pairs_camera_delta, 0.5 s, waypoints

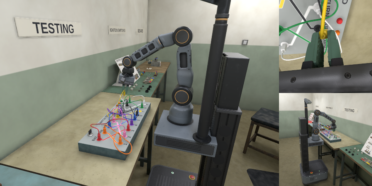R -94 -14 1093, -18 93 32, -98 -17 -7, 11. Base. Camera 532, 2 -94 -34

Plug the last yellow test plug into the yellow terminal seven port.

position x=+68 y=+29 z=-8 rotation rx=-20.2 ry=+8.5 rz=-0.5 grip=-11 | base forward=+0 left=+0 turn_left=+0.0
